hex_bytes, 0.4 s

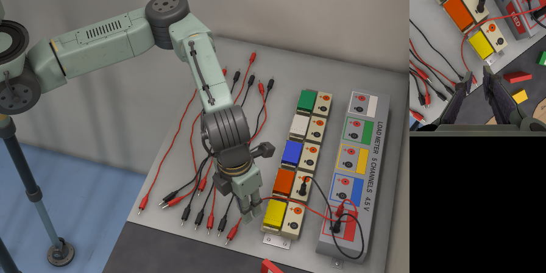R 78 997 642, 18 98 -2, 57 -12 -82, 22. Base. Camera 1084, -1 77 64, 100 1 0

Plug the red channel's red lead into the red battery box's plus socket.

7577A690A9645F1725D17800800800
